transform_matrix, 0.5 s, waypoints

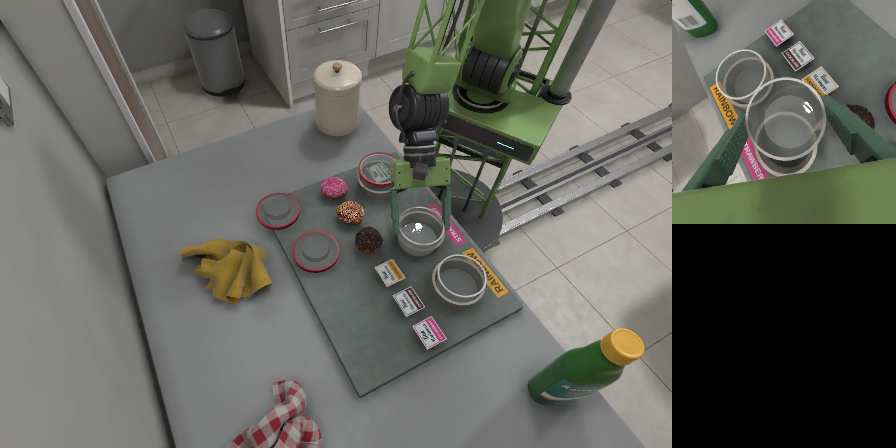R 687 89 103, 50 41 -76, 63 -78 0, 94. Camera 1205 221 834, -48 -32 -82, -55 84 0
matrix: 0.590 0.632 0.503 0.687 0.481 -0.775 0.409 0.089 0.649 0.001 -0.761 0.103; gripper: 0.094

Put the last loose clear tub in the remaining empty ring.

matrix: 0.592 0.634 0.498 0.650 0.483 -0.773 0.411 0.080 0.645 -0.003 -0.764 0.095; gripper: 0.093
